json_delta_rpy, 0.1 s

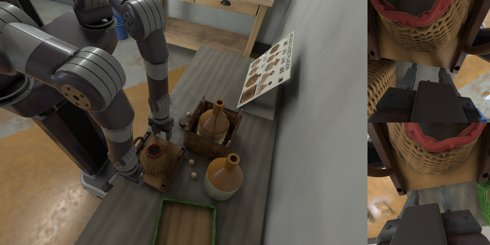R 355 -178 39, -2 -1 -100, 100 -5 -2, 55. L 366 49 39, -1 0 -100, -100 5 1, 55. Base. Camera 603 -359 766, -19 56 -80, 93 38 4

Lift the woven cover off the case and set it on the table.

{"right": {"position": {"x": -0.5, "y": -0.6, "z": -6.0}}, "left": {"position": {"x": -0.3, "y": -0.2, "z": -5.9}, "grip": 0.58}}
